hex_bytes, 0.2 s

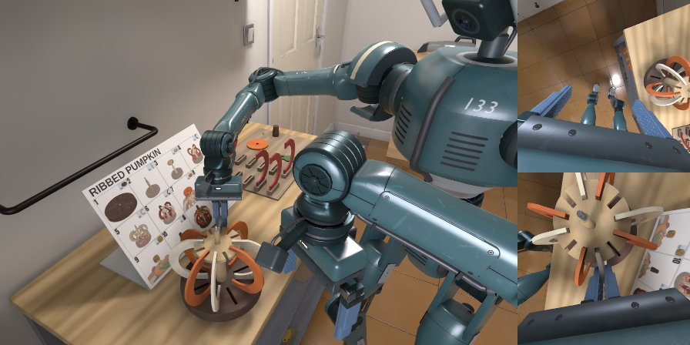R -101 570 649, 0 98 -18, -100 0 1, 6. L 72 393 298, 0 100 0, -49 0 87, 110. Base. Camera 719, 0 54 84, 100 1 0

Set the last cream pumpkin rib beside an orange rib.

8148038277FB7BF800FFF800800800800800800000800800800
